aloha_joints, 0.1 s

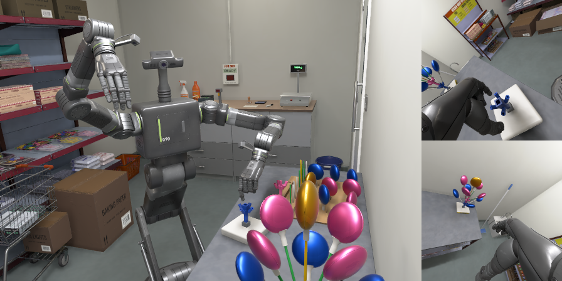R joints 126 40 -74 62 -98 103 -160, 520 -322 1408, -1 0 -100, 100 0 -1, 96, tips 15 -12 123, 21 106 124, 4 106 125, -13 107 122, -28 104 102. L joints 70 52 -74 104 90 -58 -22, 456 146 967, 0 0 -100, -37 93 0, 44, tips 14 -6 125, 14 -86 126, 6 -43 74, -10 -40 66, -21 -40 59. Torso joints 346. Base. Camera 1467 -534 1547, -85 44 -28, 47 88 -6
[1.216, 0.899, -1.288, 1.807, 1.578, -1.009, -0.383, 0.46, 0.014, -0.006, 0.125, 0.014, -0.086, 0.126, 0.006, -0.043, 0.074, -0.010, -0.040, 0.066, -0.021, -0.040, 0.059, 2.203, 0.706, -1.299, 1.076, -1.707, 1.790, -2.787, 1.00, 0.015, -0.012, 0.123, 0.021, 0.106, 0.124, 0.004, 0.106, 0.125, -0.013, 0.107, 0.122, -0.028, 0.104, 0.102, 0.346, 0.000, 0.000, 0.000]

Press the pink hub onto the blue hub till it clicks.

[1.209, 1.071, -1.281, 1.905, 1.626, -0.987, -0.393, 0.30, 0.015, -0.017, 0.125, 0.015, -0.077, 0.126, 0.006, -0.043, 0.074, -0.010, -0.041, 0.066, -0.022, -0.040, 0.058, 2.202, 0.706, -1.299, 1.077, -1.707, 1.789, -2.786, 1.00, 0.015, -0.012, 0.123, 0.021, 0.106, 0.124, 0.004, 0.106, 0.125, -0.013, 0.107, 0.122, -0.028, 0.104, 0.102, 0.347, 0.000, 0.000, 0.000]
